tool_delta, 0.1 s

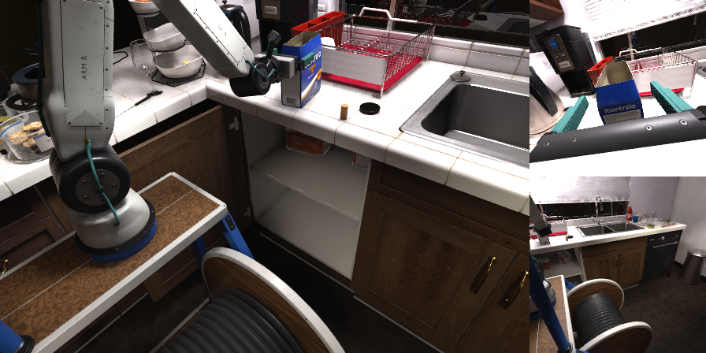R 57 326 966, 51 4 86, 86 0 -51, 110. Camera 1410, -4 63 78, 100 7 0

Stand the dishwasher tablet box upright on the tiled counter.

R511500459500491500500
